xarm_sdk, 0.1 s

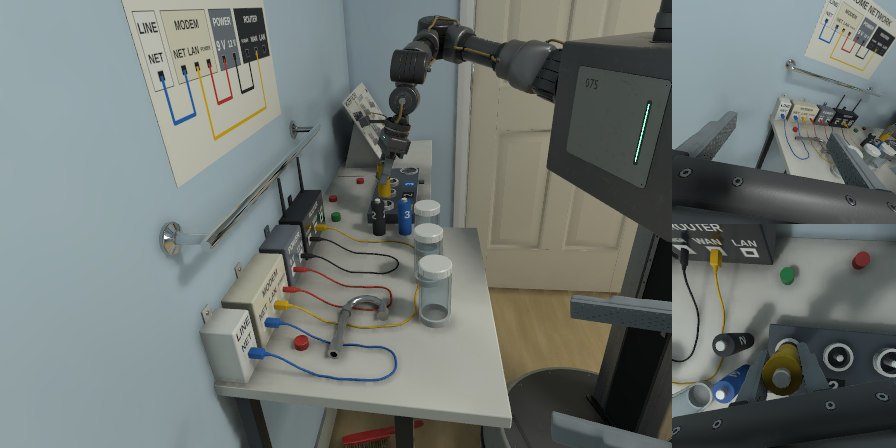R 478 -365 125, 33 1 -94, 2 -100 0, 33. L 467 457 274, 79 -59 -14, -58 -81 12, 110. Camera 648 674 528, -3 -89 -45, -99 8 -10
right.set_servo_cartesian([477.8, -364.6, 124.5, -179.9, -19.4, 0.9])
right.set_gripper_position(254)
left.set_servo_cartesian([467.4, 457.4, 274.2, 140.7, -79.5, 2.9])
left.set_gripper_position(850)

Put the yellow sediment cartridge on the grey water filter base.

right.set_servo_cartesian([477.5, -363.7, 112.8, -179.9, -19.3, 0.1])
right.set_gripper_position(201)
left.set_servo_cartesian([467.0, 458.0, 274.2, 140.5, -79.5, 3.2])
